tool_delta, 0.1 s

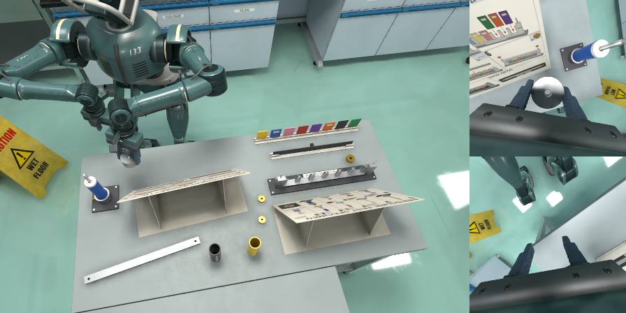R -469 1038 684, -1 100 0, 97 1 -26, 57. L -337 959 514, -8 97 -24, -95 0 32, 56. Base. Camera 1170, 3 88 48, 100 -3 0

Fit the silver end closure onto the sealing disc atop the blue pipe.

R500500500500500500500 L536540488497501510490 B500500500
